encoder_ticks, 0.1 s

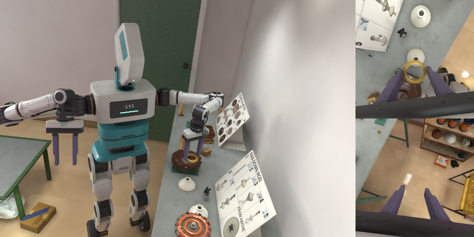R joints 109 71 -73 120 -89 107 -113, 424 -347 320, 39 -11 -91, -34 -94 -3, 56. L joints 101 56 -88 111 100 -99 59, 419 254 198, 0 0 -100, 6 -100 0, 67. Torso joints 398. Base. Camera 1330 -395 1024, -76 44 -48, 45 89 11
3291,2859,1217,3418,1038,3263,765,56,3198,2687,1050,3311,3184,927,2719,67,398,0,0,2048

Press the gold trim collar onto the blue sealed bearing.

3293,2859,1219,3422,1041,3266,768,56,3198,2690,1051,3315,3184,927,2721,50,398,-4,0,2056
